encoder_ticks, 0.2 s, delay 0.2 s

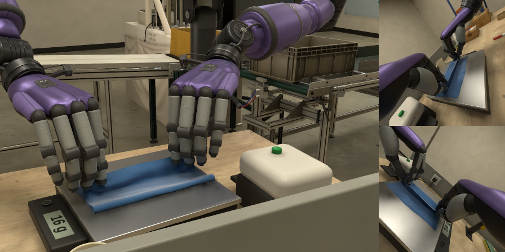R joints -65 109 25 93 77 13 17, 790 -656 109, 37 14 -92, 86 31 40, 0, tips 26 73 217, 38 92 221, 7 89 218, -21 88 213, -48 92 191. L joints 67 -14 -90 59 26 -33 48, 774 -443 110, 25 -29 -92, -59 71 -38, 0, tips 26 -72 218, 36 -93 221, 6 -87 218, -22 -88 213, -48 -92 191. Torso joints 653. Camera 1605 -826 504, -85 41 -34, 43 90 0
1310,3285,2331,3110,2922,2198,2246,0,26,73,217,38,92,221,7,89,218,-21,88,213,-48,92,191,2809,1889,1029,2723,2340,1667,2599,0,26,-72,218,36,-93,221,6,-87,218,-22,-88,213,-48,-92,191,653

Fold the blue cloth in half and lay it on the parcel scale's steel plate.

1315,3299,2312,3107,2935,2204,2244,0,30,107,203,35,68,212,8,82,215,-21,89,213,-48,92,191,2804,1888,1028,2721,2335,1668,2601,0,30,-111,202,34,-68,211,7,-80,215,-22,-88,213,-48,-92,191,654
